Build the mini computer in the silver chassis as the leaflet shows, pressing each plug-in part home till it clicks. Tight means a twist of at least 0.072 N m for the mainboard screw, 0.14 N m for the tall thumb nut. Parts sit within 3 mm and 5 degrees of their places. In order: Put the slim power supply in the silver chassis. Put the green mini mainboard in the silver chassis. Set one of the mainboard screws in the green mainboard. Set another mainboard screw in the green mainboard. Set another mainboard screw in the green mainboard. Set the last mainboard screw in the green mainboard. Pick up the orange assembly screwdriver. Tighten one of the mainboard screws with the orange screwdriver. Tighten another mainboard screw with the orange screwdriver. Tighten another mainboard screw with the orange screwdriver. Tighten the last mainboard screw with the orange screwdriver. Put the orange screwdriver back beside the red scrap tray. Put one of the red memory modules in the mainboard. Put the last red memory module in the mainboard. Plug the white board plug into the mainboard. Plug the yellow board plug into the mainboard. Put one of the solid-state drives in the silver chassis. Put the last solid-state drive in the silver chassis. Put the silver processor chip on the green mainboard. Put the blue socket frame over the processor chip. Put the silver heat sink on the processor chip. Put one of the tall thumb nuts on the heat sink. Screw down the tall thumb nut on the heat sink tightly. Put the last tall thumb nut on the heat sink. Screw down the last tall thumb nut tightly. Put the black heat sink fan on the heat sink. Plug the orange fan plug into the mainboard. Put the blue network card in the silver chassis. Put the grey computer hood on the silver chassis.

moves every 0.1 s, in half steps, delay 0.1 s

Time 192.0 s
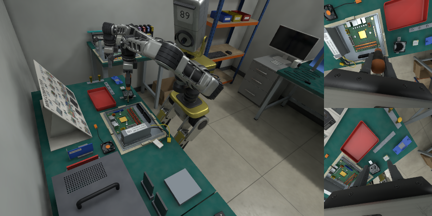C540 R440642508500600500496500600052e460609573 L475639465500600499472501596028e518569409

L518498512502444499500e512480512
hold
L500500500500496500500
hold
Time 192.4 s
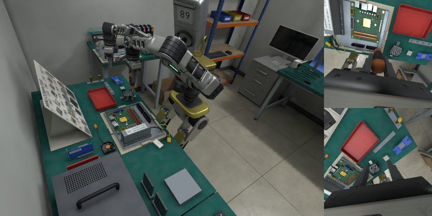C540 R440642508500600500496500600052e460609573 L478639466500600500449500586028e520566411

hold
L502510499
L503520497
L501526497
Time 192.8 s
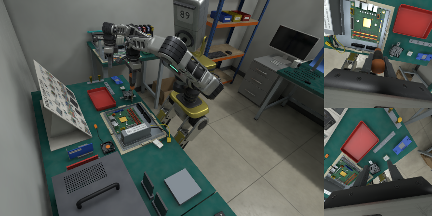C540 R440642508500600500496500600052e460609573 L478641466500600499449501586028e519567411

L500528500
L500526500
L500520500
L500510500
